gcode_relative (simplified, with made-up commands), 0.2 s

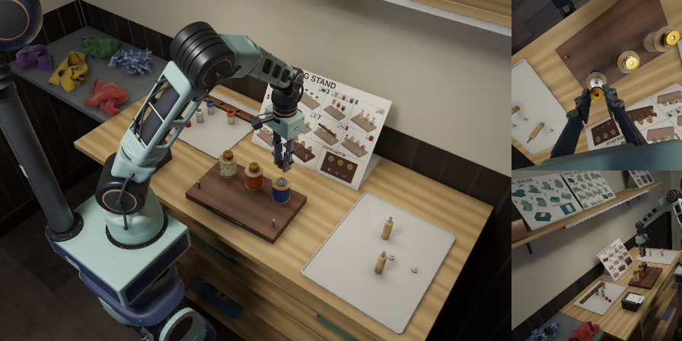R 455 -137 185, 0 0 -100, 25 97 0, 28. Base. Camera -352 -660 1103, 56 43 -71, 60 -80 -1

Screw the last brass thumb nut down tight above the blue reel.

G91 G1 X0.5 Y-0.3 Z-0.3 A0.0 B0.0 C0.0 S22.1
